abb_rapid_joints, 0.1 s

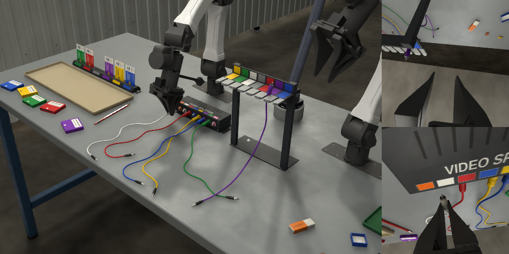R joints 14 -7 131 35 92 9, 324 -232 37, 36 5 -93, -9 100 2, 10. L joints 4 -29 83 81 87 -2, 256 277 323, 70 -11 -71, 13 99 -2, 40. Camera 1131 826 769, -55 -66 -51, -76 65 -1
T_ROB_R: MoveAbsJ [14.4,-7.1,130.9,35.0,92.3,8.8], vmax, fine, tool0;
T_ROB_R: g_MoveTo 9.7;
T_ROB_L: MoveAbsJ [4.2,-28.9,83.4,80.8,86.8,-1.5], vmax, fine, tool0;
T_ROB_L: g_MoveTo 40.2;

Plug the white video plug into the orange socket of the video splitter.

T_ROB_R: MoveAbsJ [12.5,-6.1,130.6,36.6,91.7,6.9], vmax, fine, tool0;
T_ROB_R: g_MoveTo 4.8;
